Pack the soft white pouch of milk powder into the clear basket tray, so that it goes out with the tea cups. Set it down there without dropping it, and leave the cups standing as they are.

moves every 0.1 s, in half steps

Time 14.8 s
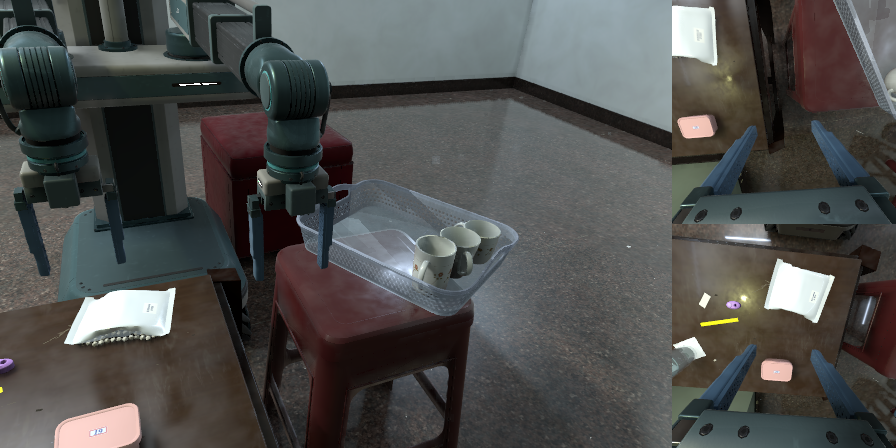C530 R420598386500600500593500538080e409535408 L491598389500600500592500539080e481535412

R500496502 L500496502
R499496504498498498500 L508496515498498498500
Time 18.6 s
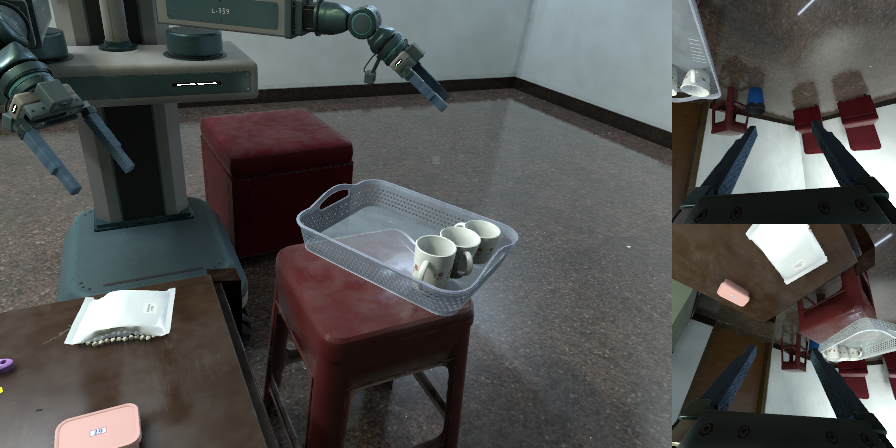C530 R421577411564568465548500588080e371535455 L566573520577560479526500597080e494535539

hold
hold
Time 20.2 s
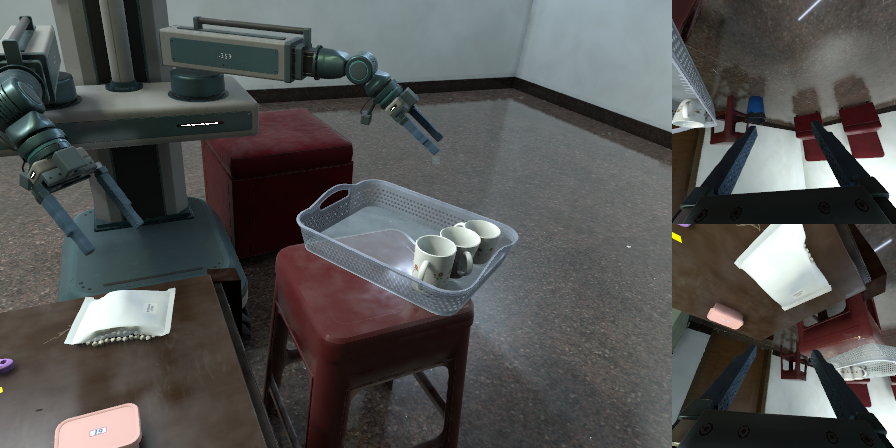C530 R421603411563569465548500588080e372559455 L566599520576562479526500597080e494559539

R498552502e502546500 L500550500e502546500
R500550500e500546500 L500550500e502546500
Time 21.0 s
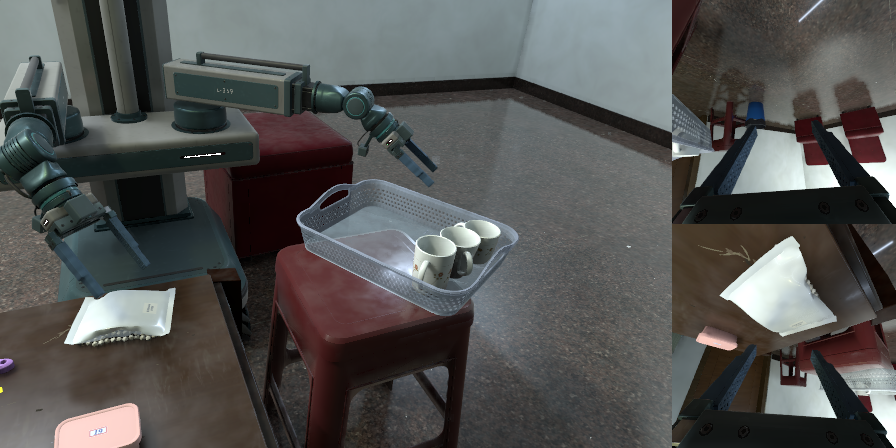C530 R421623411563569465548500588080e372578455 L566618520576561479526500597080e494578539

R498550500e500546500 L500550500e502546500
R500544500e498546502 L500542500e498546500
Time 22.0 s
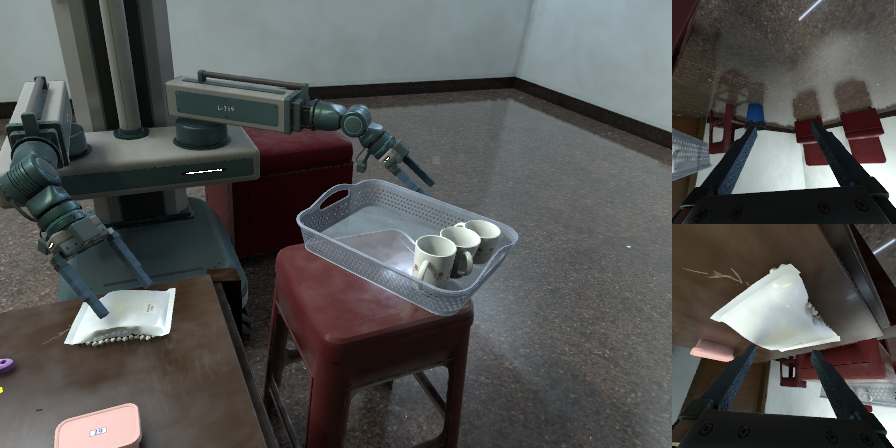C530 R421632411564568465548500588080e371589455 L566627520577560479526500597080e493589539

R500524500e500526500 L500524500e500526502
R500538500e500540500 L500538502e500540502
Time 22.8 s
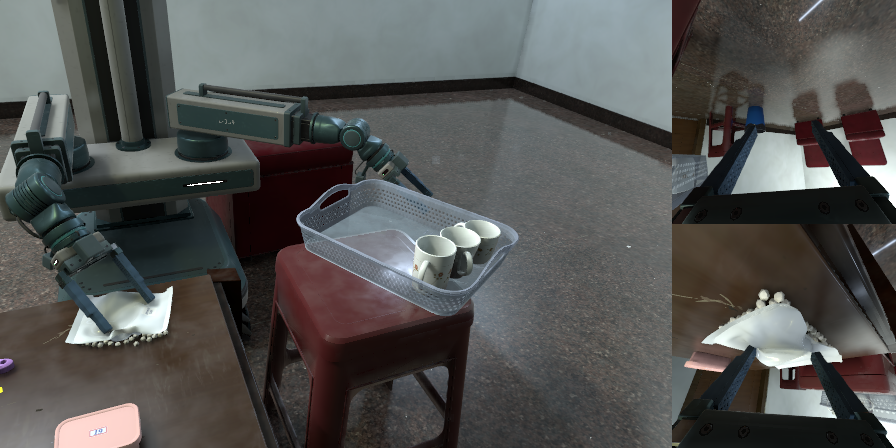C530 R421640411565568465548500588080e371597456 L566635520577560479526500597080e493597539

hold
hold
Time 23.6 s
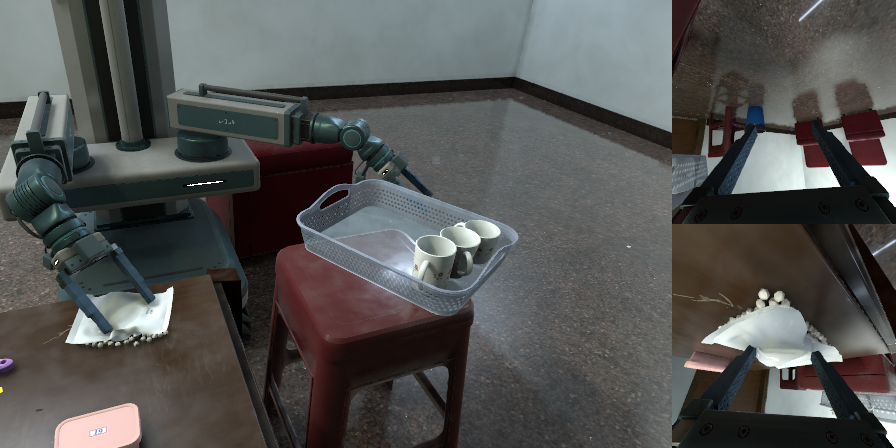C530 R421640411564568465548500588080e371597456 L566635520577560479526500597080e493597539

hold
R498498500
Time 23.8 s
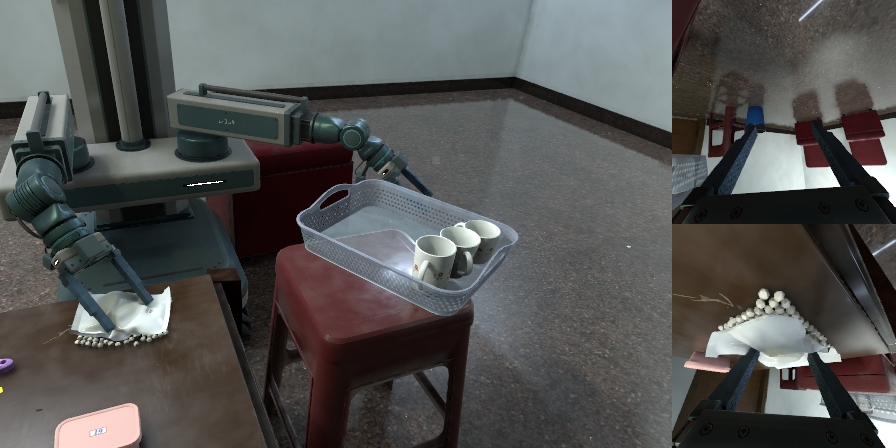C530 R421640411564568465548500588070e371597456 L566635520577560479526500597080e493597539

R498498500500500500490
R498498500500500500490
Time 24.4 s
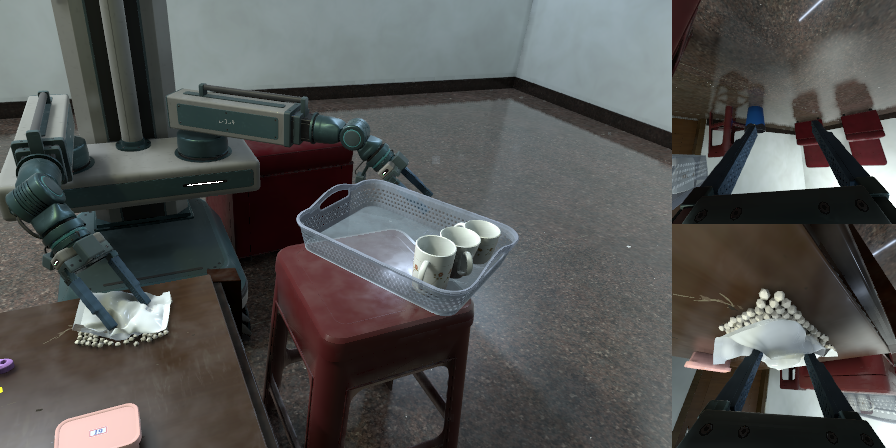C530 R421640411564568465548500588060e371597456 L566635520577560479526500597080e493597539

R500498500500500500490
R500498500500500500490
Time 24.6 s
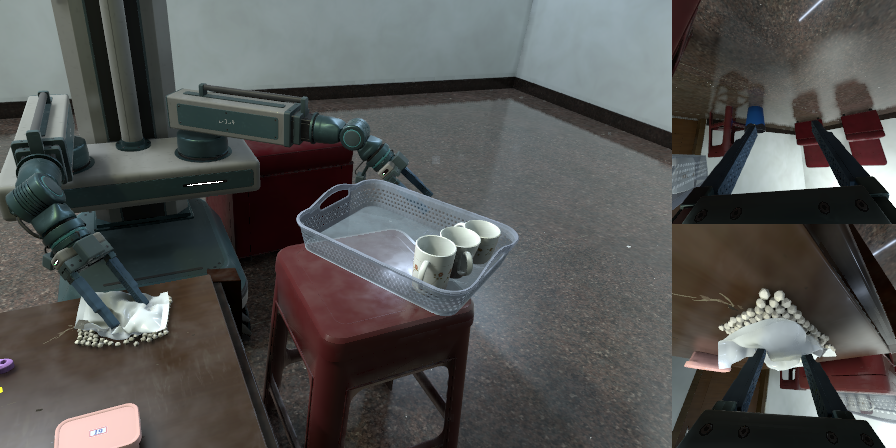C530 R421640411564568464548500588050e371597456 L566635520577560479526500597080e493597539

R498498500500500500490
R498498500500500500490
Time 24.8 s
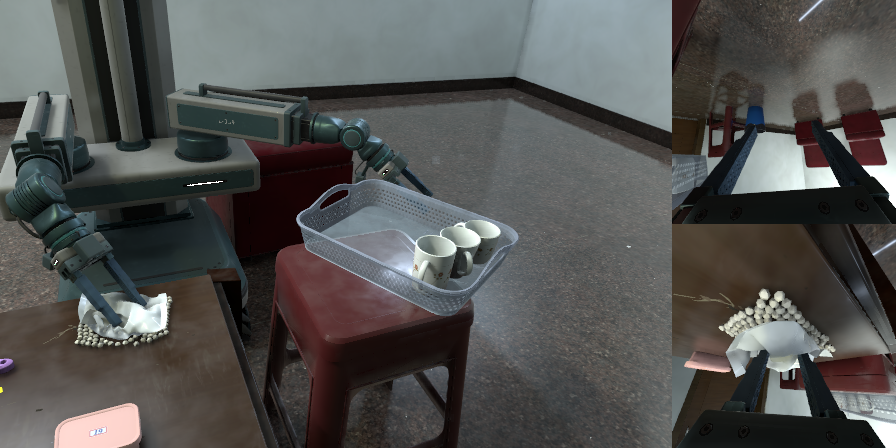C530 R421640411564568464548500588040e371597456 L566635520577560479526500597080e493597539

R500498500500500500490
R500498500500500500490
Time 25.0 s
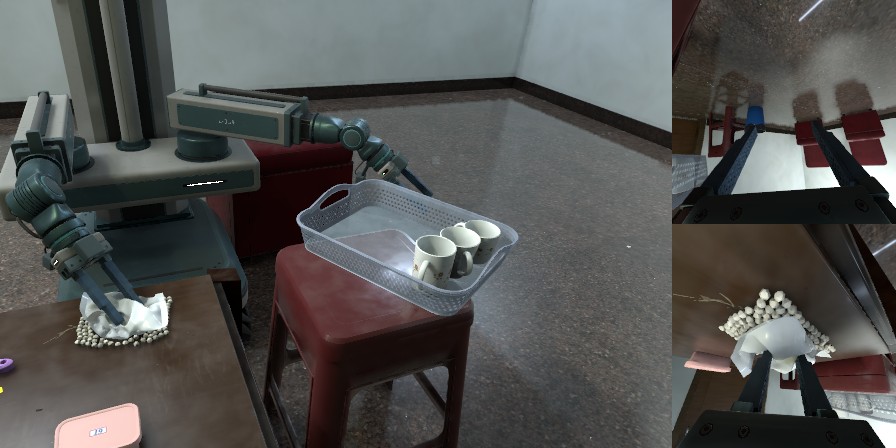C530 R421640411564568464548500588032e371597456 L566635520577560479526500597080e493597539

R500498500500500500490
R498498500500500500490
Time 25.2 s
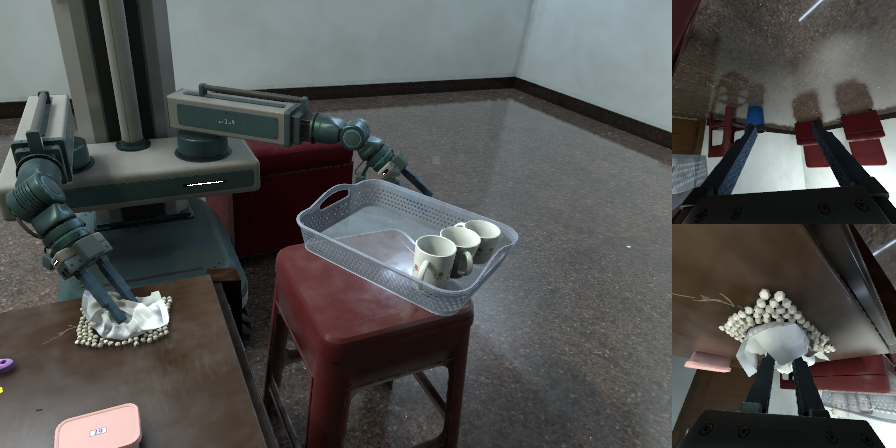C530 R421640411564568464548500588020e371597456 L566635520577560479526500597080e493597539

R500498500500500500490
R500498500500500500490
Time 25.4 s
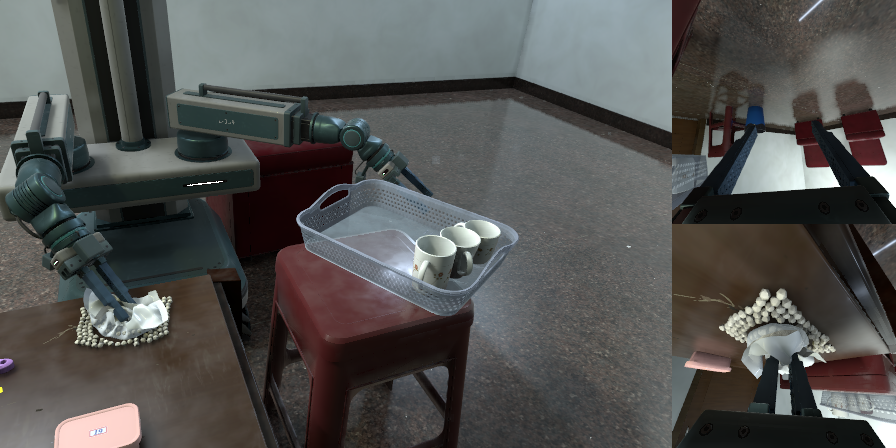C530 R421640411564568464548500588011e371597456 L566635520577560479526500597080e493597539

R500498500500500500494
R498498502500500500495
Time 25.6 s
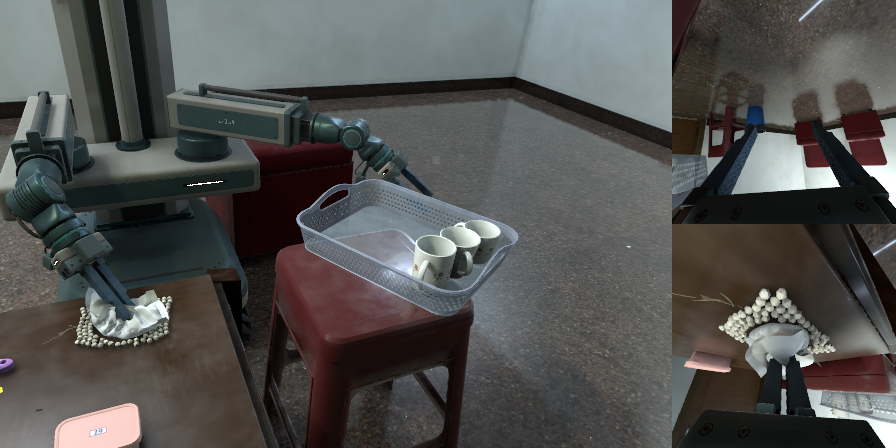C530 R421640411564568464548500588004e371597456 L566635520577560479526500597080e493597539

hold
R500498500
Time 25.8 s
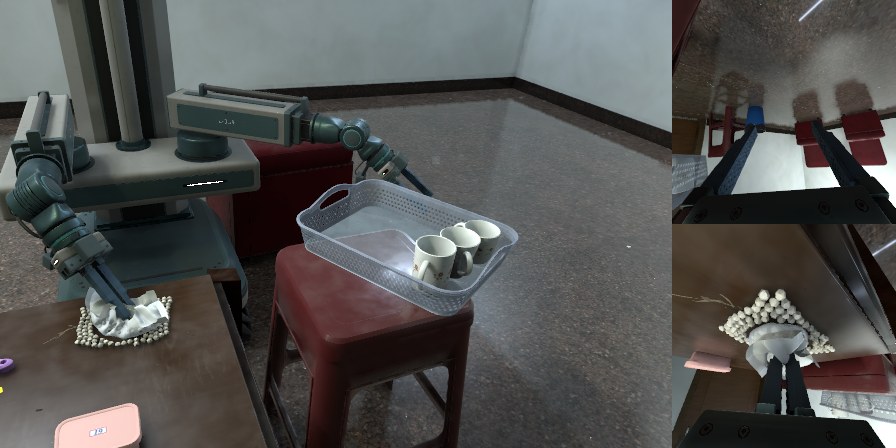C530 R421640411564568464548500588004e371597456 L566635520577560479526500597080e493597539

hold
hold
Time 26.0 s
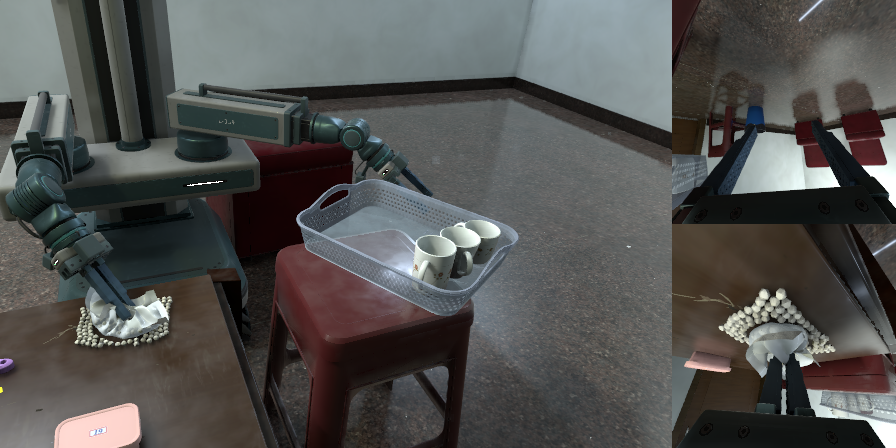C530 R421640411564568464548500588004e371597456 L566635520577560479526500597080e493597539

hold
hold
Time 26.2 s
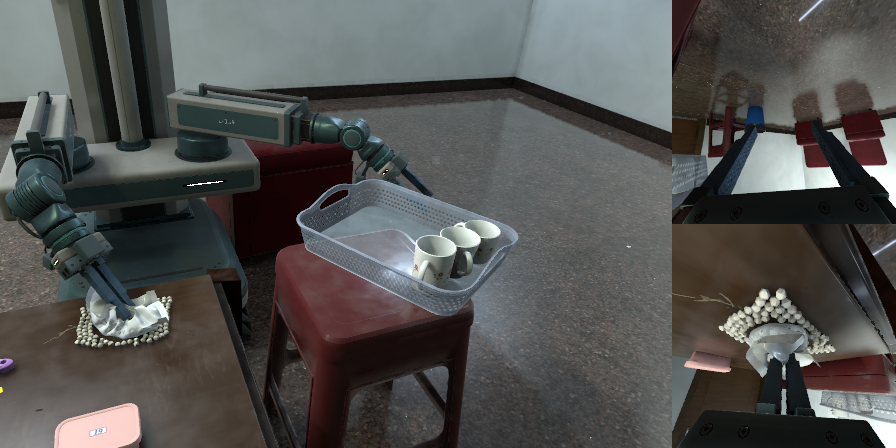C530 R421640411564568464548500588004e371597456 L566635520577560479526500597080e493597539

hold
hold
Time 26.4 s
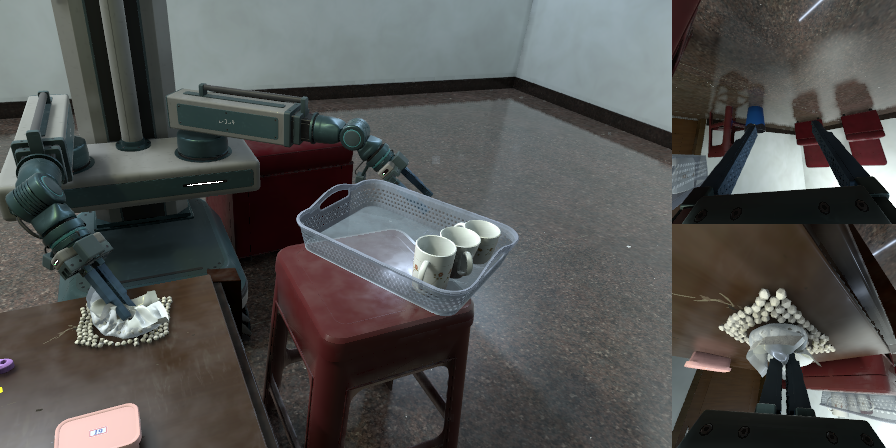C530 R421640411564568464548500588004e371597456 L566635520577560479526500597080e493597539

hold
hold
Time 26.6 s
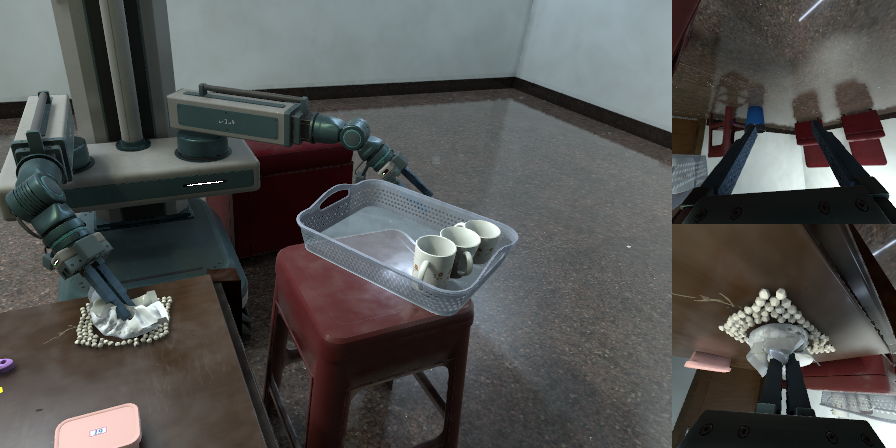C530 R421640411564568464548500588004e371597456 L566635520577560479526500597080e493597539

hold
hold
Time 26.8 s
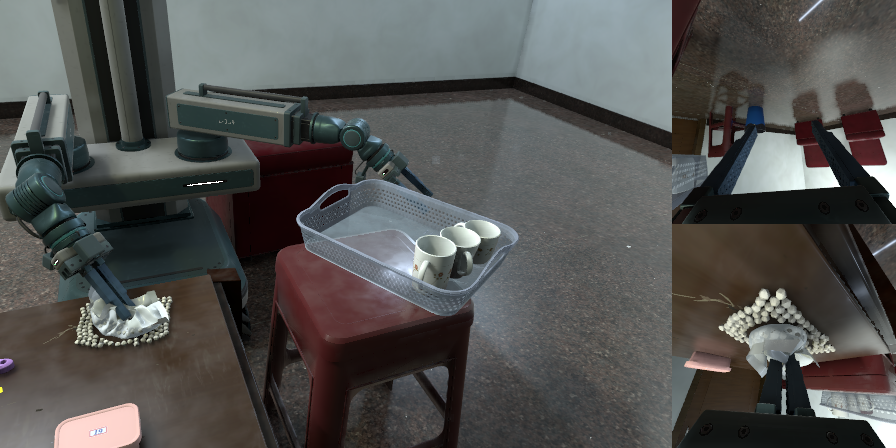C530 R421640411564568464548500588004e371597456 L566635520577560479526500597080e493597539

hold
hold
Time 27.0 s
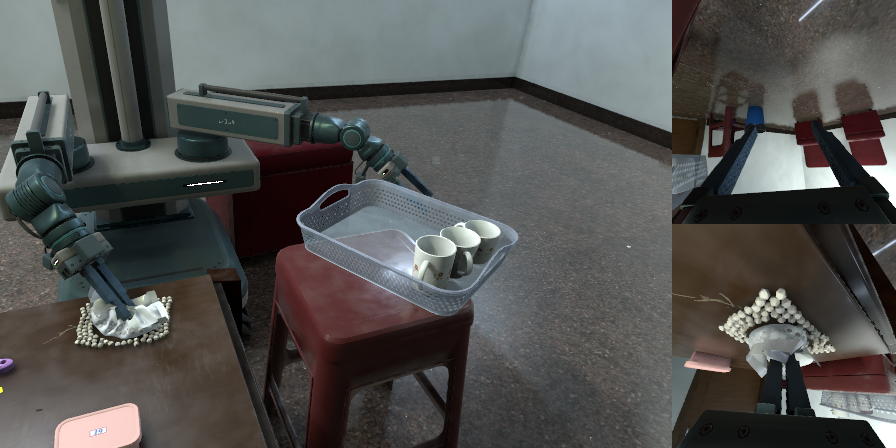C530 R421640411564568464548500588004e371597456 L566635520577560479526500597080e493597539

hold
hold
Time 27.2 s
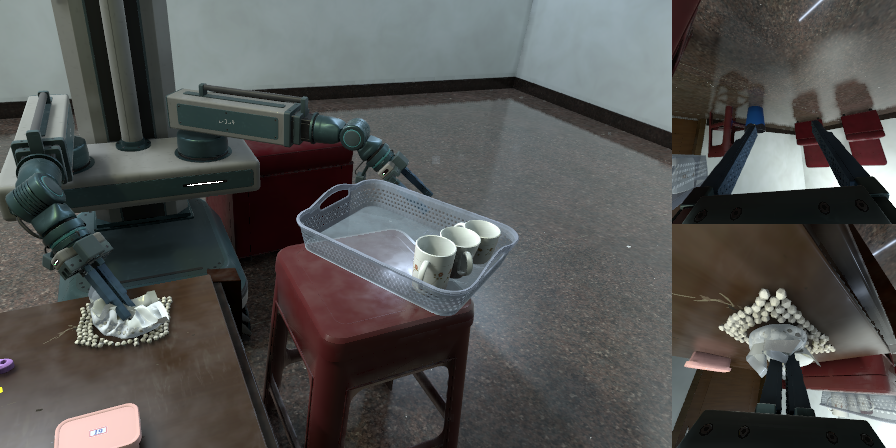C530 R421640411564568464548500588004e371597456 L566635520577560479526500597080e493597539

hold
hold
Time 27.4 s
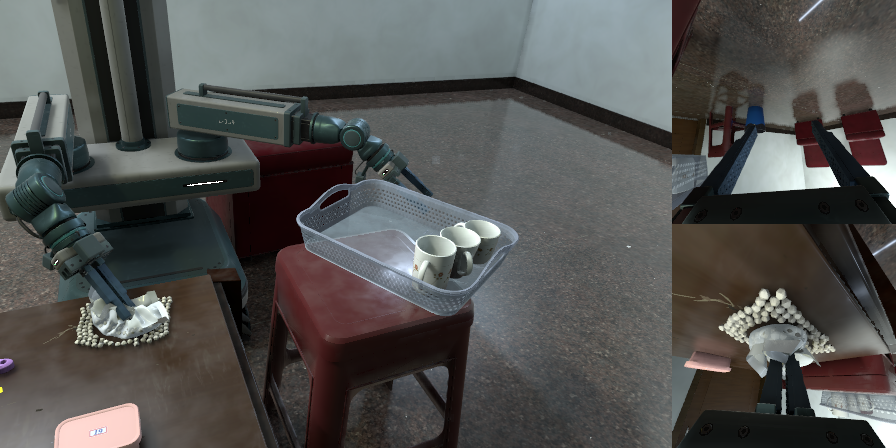C530 R421640411564568464548500588004e371597456 L566635520577560479526500597080e493597539

hold
hold
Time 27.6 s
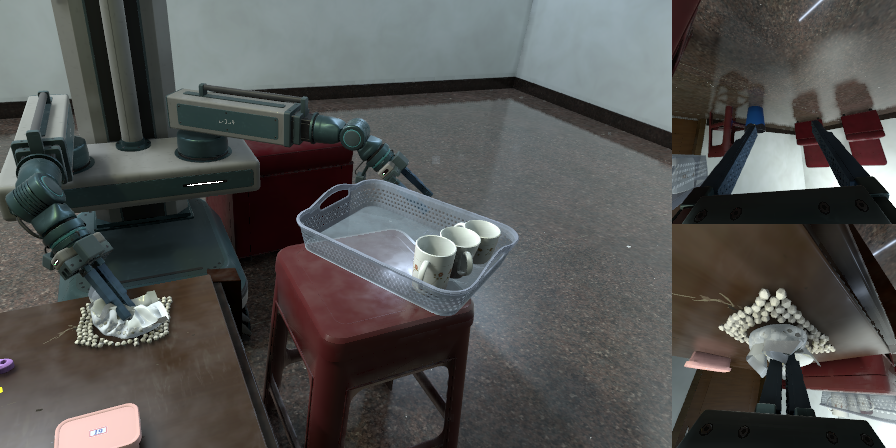C530 R421640411564568464548500588004e371597456 L566635520577560479526500597080e493597539

hold
hold
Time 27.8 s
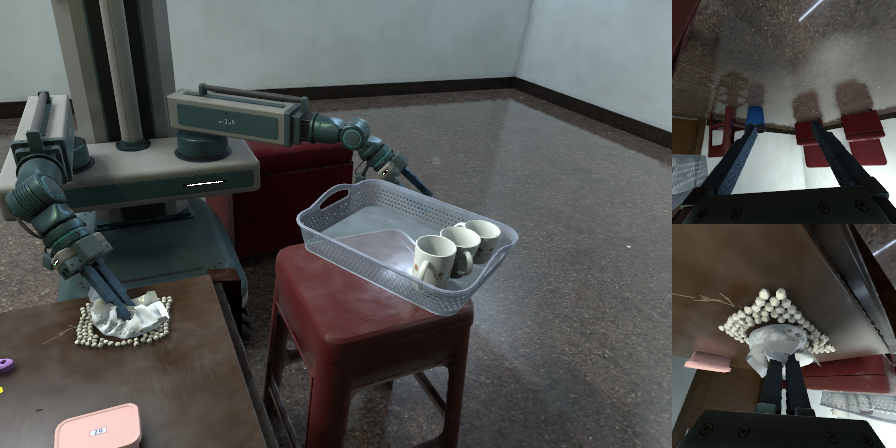C530 R421640411564568464548500588004e371597456 L566635520577560479526500597080e493597539

hold
hold
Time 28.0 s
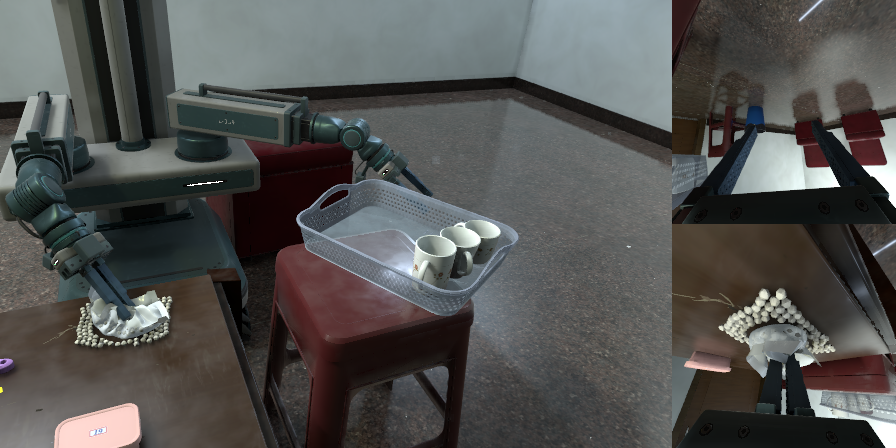C530 R421640411564568464548500588004e371597456 L566635520577560479526500597080e493597539

hold
hold
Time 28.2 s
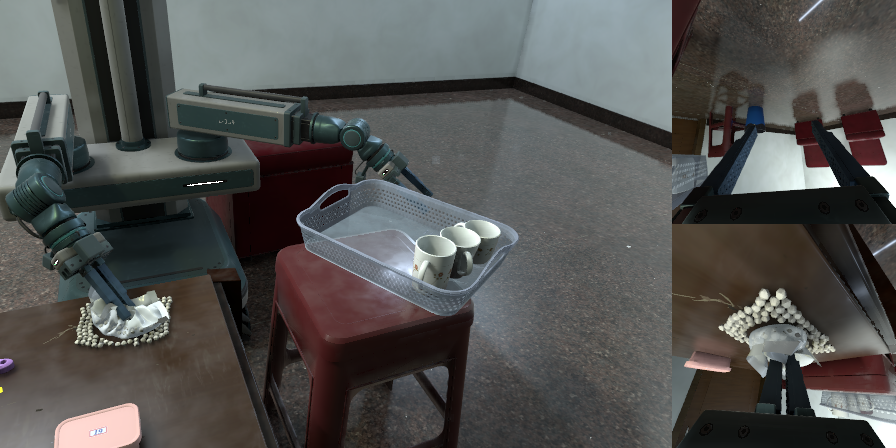C530 R421640411564568464548500588004e371597456 L566635520577560479526500597080e493597539

hold
hold
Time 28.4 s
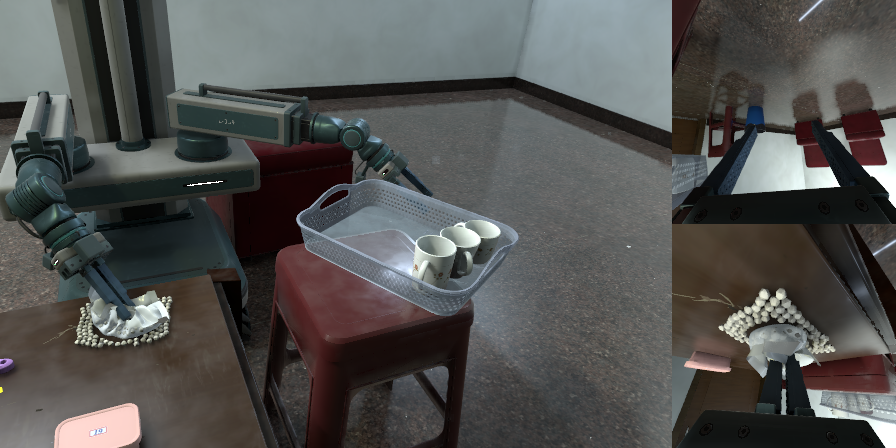C530 R421640411564568464548500588004e371597456 L566635520577560479526500597080e493597539

hold
hold
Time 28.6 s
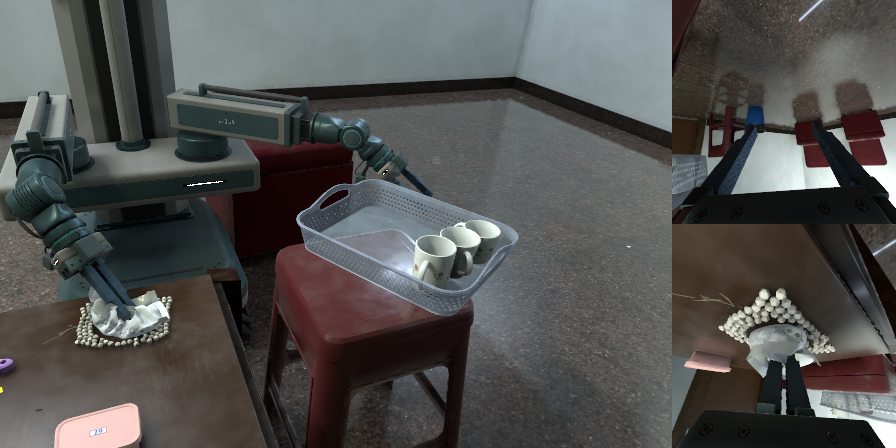C530 R421640411564568464548500588004e371597456 L566635520577560479526500597080e493597539

hold
hold
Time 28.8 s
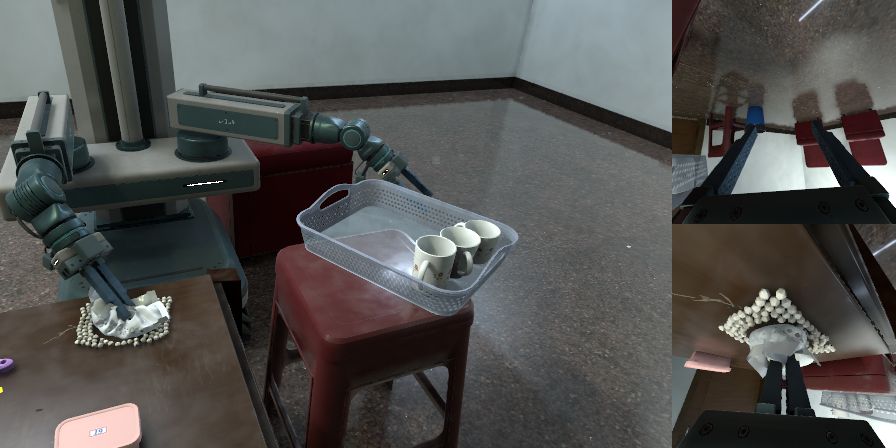C530 R421640411564568464548500588004e371597456 L566635520577560479526500597080e493597539

hold
hold
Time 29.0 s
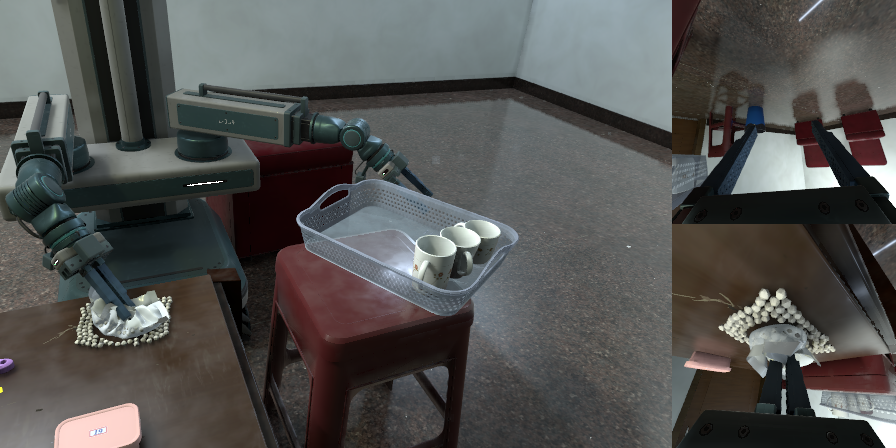C530 R421640411564568464548500588004e371597456 L566635520577560479526500597080e493597539

hold
R498496500 L500496500
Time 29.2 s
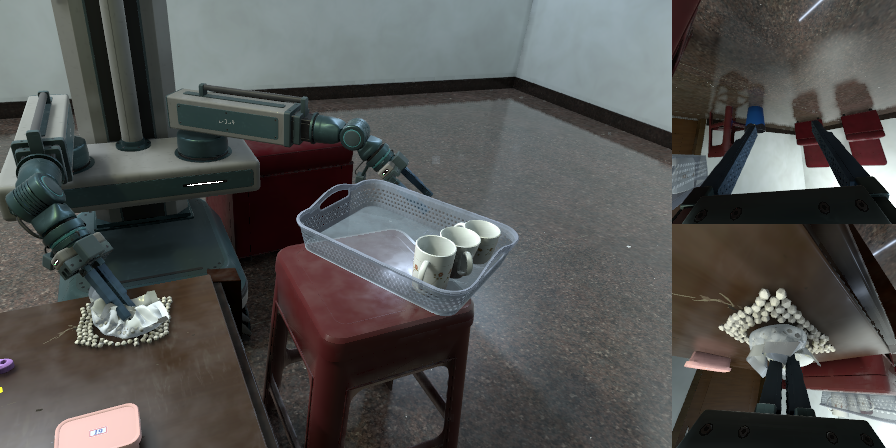C530 R421640411564568464548500588004e371597456 L566635520577560479526500597080e493597539

R498488500e500490500 L500488500e500490500
R500474500e502476500 L498474500e500476500
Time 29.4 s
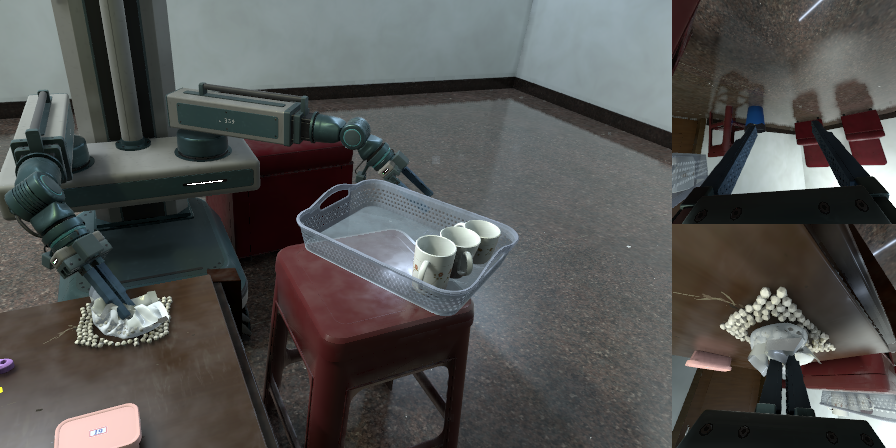C530 R421639411564568464548500588004e371597456 L566634520577560479526500597080e493597539

R500460500e502462500 L498460500e500462502
R500450500e498456502 L498450500e498456502
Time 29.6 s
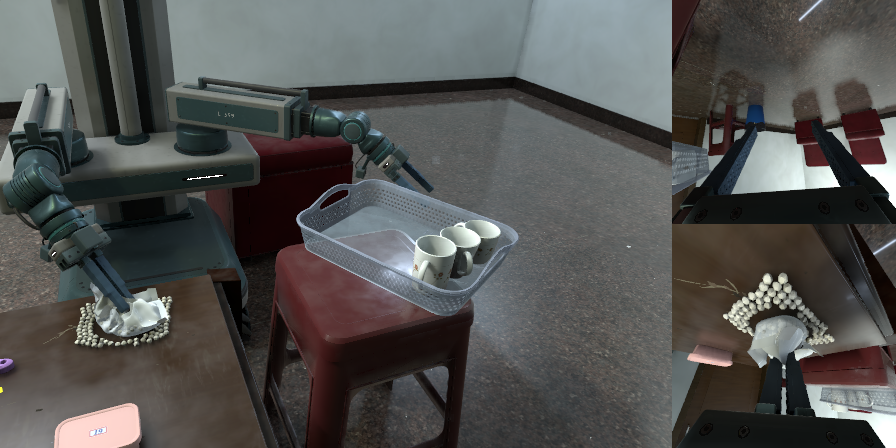C530 R421635411564568464548500588004e371593456 L566630520577560479526500597080e493593539

R498442500e496454503 L500440500e496454503
R498438500e495454505 L500438500e494454503
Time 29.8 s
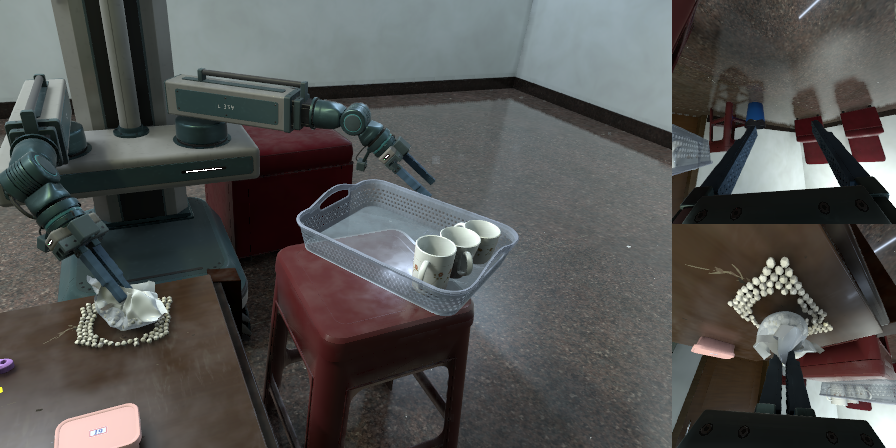C530 R421630411565567464548500588004e371588456 L566626520578559479526500597080e493588539

R500440500e496454503 L500440500e496454503
R500444500e500454502 L500444500e498454502
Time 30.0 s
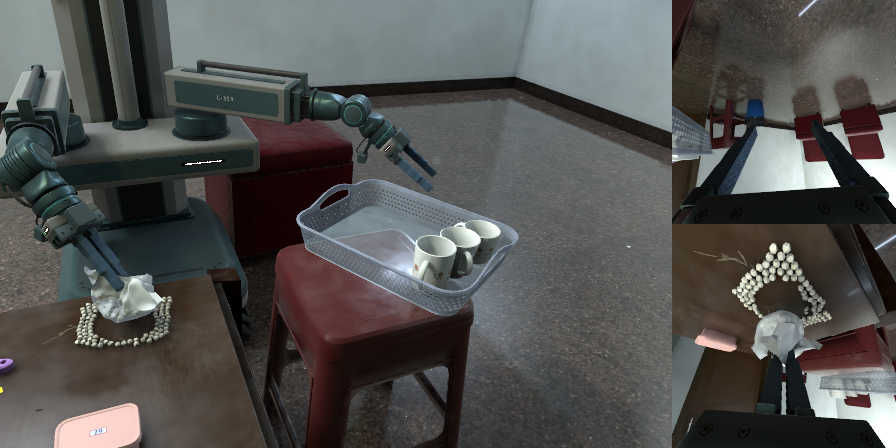C530 R421624411566566464548500588004e371583456 L566619520578559479526500597080e493583539

R500444502e500454502 L500444500e498454502
R498446502e500454502 L498446502e500454502
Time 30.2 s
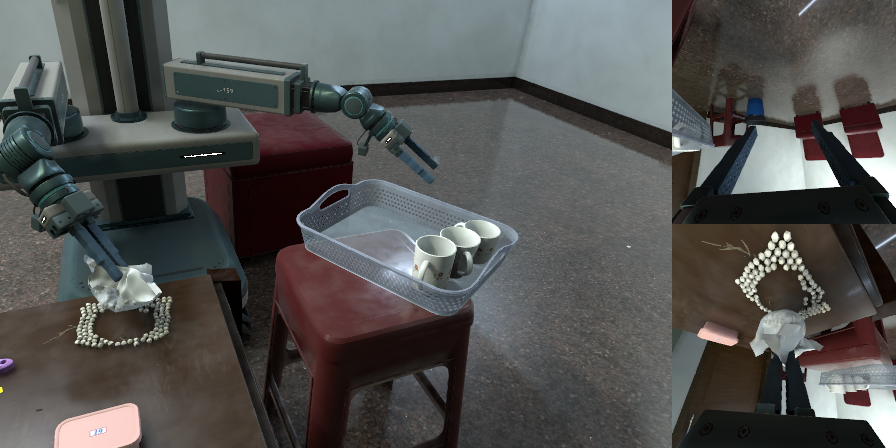C530 R421619411566566464548500588004e371578456 L566614520578559479526500597080e493578539

R498444500e498454500 L498444502e498454502
R500448500e500454498 L500448500e500454500
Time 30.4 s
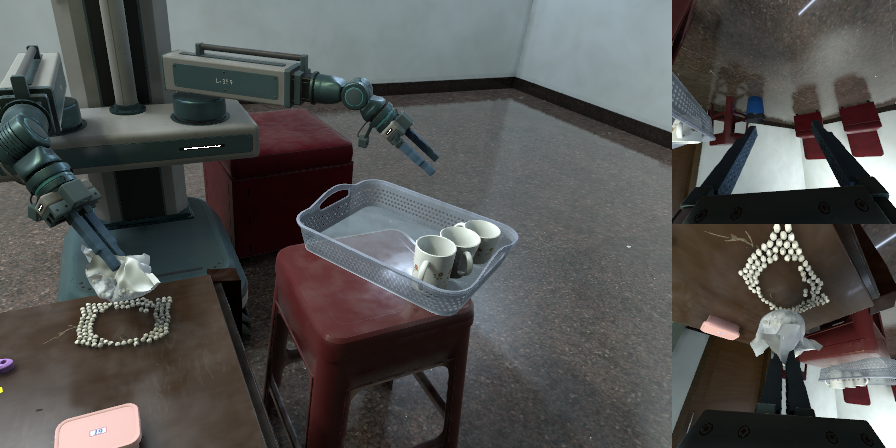C530 R421614411566566464548500588004e371573456 L566609520578559479526500597080e493573540

R500446500e500454500 L500446500e500454500
R500444500e500454500 L500444500e498454500
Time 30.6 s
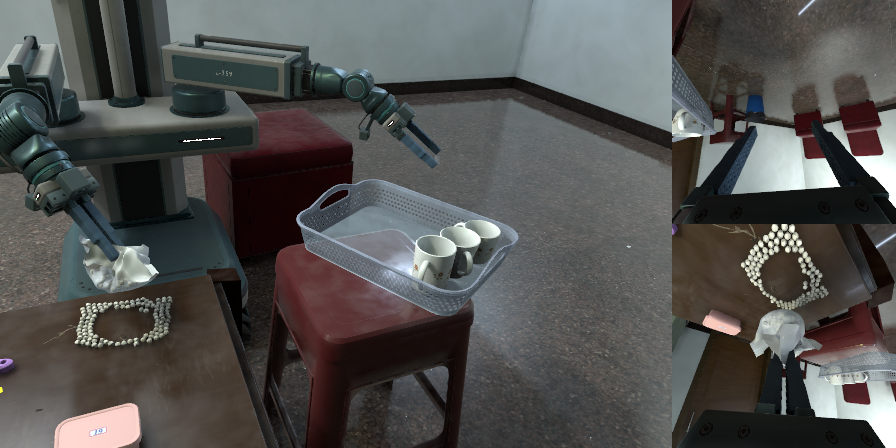C530 R421609411565566464548500588004e371568456 L566604520578559479526500597080e493568539

R498444500e498454500 L498444500e498454502
R498448500e500454500 L498448500e500454500
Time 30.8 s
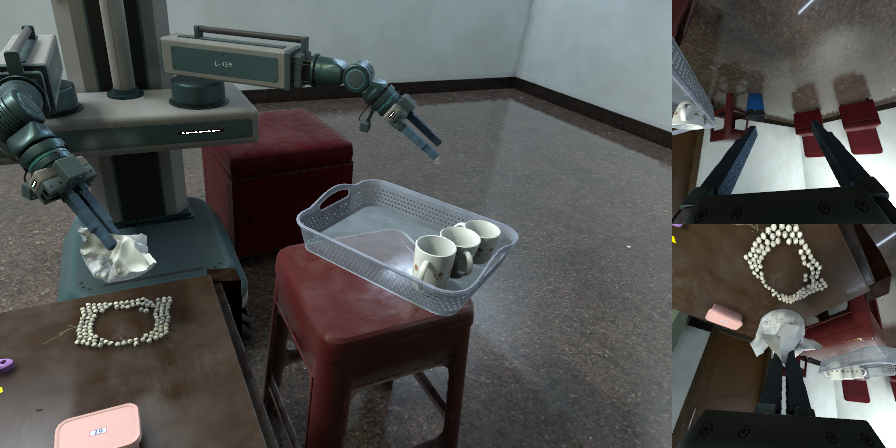C530 R421605411566566464548500588004e371563456 L566600520578559479526500597080e493563539

R498456500e504454497 L498456500e504454499
R500468500e506464497 L500468500e506464499
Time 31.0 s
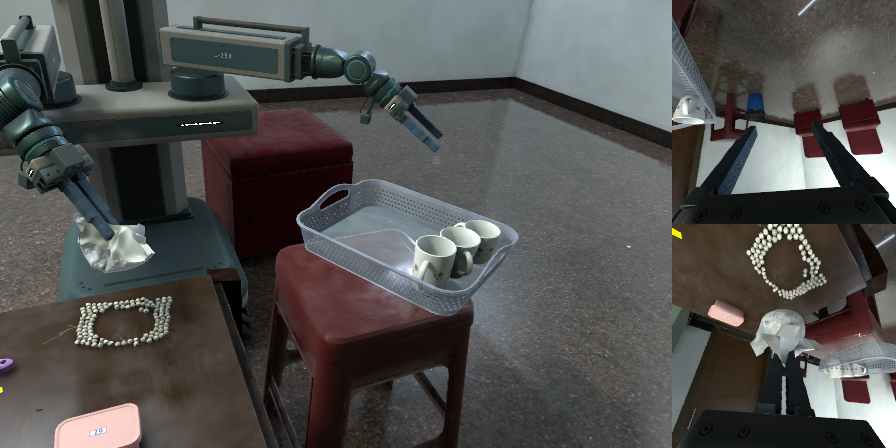C530 R421600411565567464548500588004e371558456 L566596520577560479526500597080e493558539

Re504482497 L500482500e504482499
Le500498502
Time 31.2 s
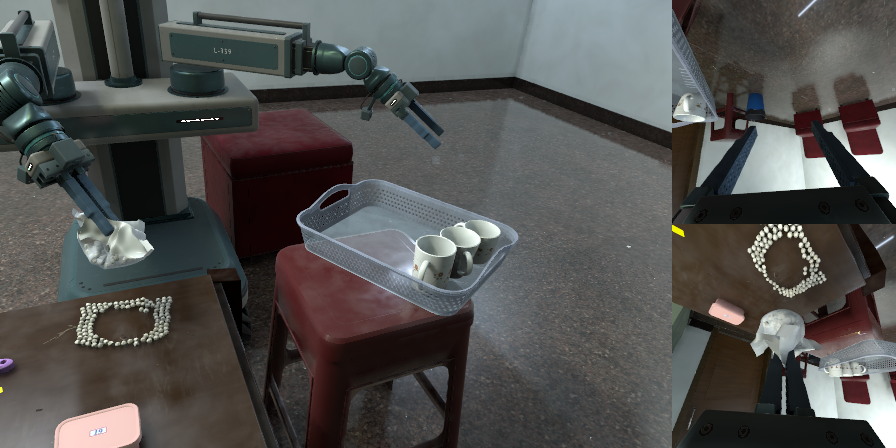C530 R421599411564568464548500588004e371556456 L566594520577560479526500597080e493556539

hold
hold
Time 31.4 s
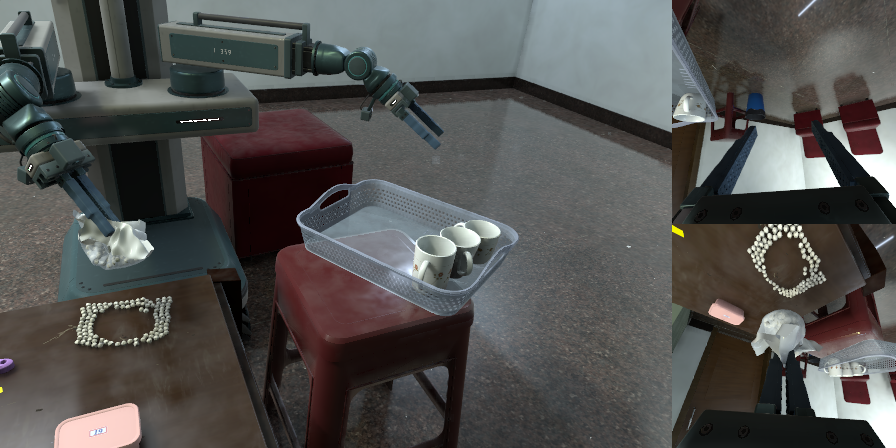C530 R421599411564568464548500588004e371556456 L566594520577560479526500597080e493556539

hold
hold
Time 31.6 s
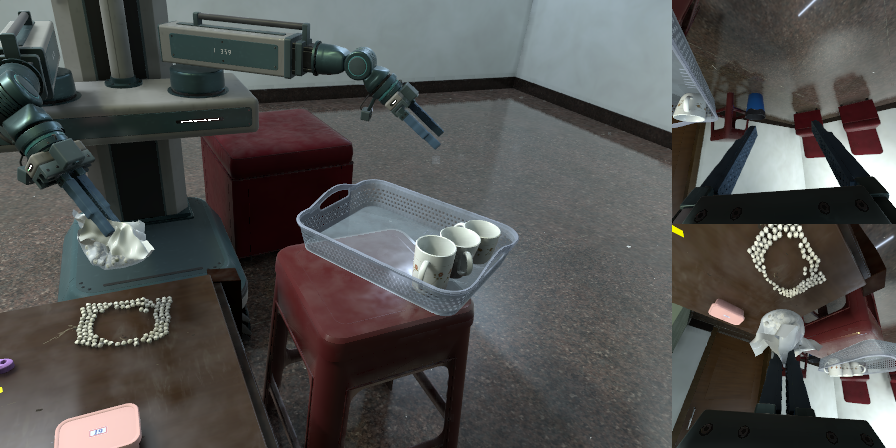C530 R421599411564568464548500588004e371556456 L566594520577560479526500597080e493556539

hold
hold
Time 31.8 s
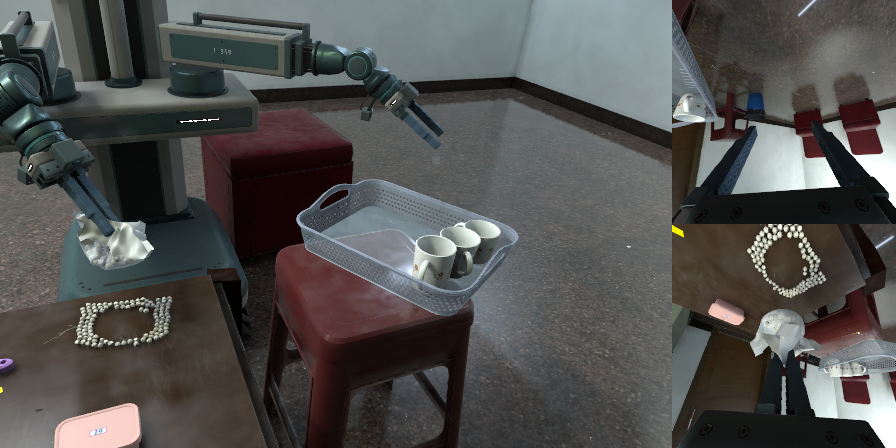C530 R421599411564568464548500588004e371556456 L566594520577560479526500597080e493556539

hold
hold
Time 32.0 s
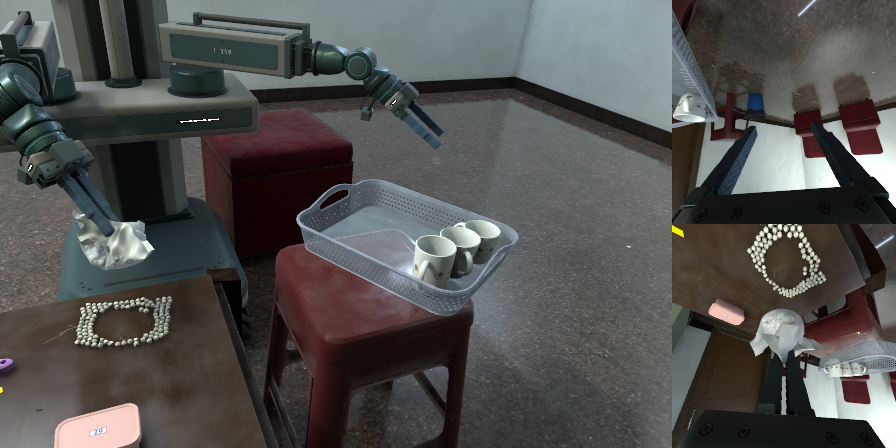C530 R421599411564568464548500588004e371556456 L566594520577560479526500597080e493556539

hold
hold
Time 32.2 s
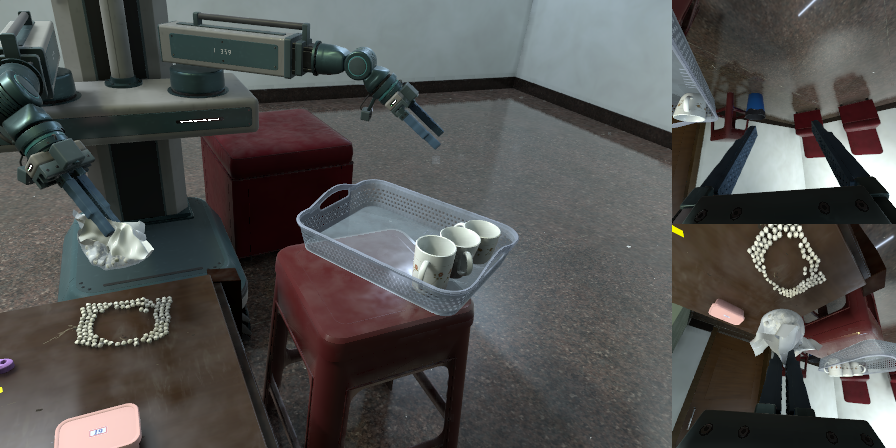C530 R421599411564568464548500588004e371556456 L566594520577560479526500597080e493556539

hold
hold
